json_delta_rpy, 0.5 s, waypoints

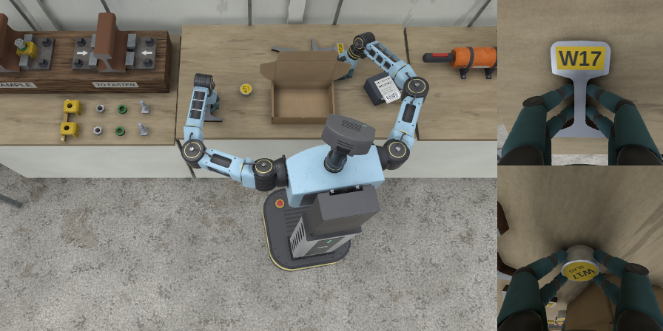R 564 -187 25, -8 36 -93, -97 -23 0, 35, tips 19 -25 130, 19 26 131, -19 26 131, -19 -26 131. L 504 407 16, 0 0 -100, -18 -98 0, 15, tips 19 16 132, 19 -16 132, -19 -16 132, -19 16 132. Base. Camera -356 343 1789, 30 -4 -95, -16 -99 -1

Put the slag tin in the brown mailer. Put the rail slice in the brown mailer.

{"right": {"position": {"x": 1.1, "y": -0.5, "z": 10.4}, "grip": 0.18, "thumb": {"thumb_x": -0.8, "thumb_y": 13.8, "thumb_z": -4.0}, "index": {"index_x": 0.0, "index_y": -22.8, "index_z": -8.0}, "middle": {"middle_x": 0.0, "middle_y": -22.9, "middle_z": -8.0}, "ring": {"ring_x": 0.0, "ring_y": 22.8, "ring_z": -8.0}}, "left": {"position": {"x": 0.7, "y": -0.4, "z": 7.8}, "grip": 0.00, "thumb": {"thumb_x": 0.0, "thumb_y": -27.6, "thumb_z": -15.8}, "index": {"index_x": 0.0, "index_y": 40.6, "index_z": -27.7}, "middle": {"middle_x": 0.0, "middle_y": 40.8, "middle_z": -27.5}, "ring": {"ring_x": 0.0, "ring_y": -39.8, "ring_z": -27.7}}}
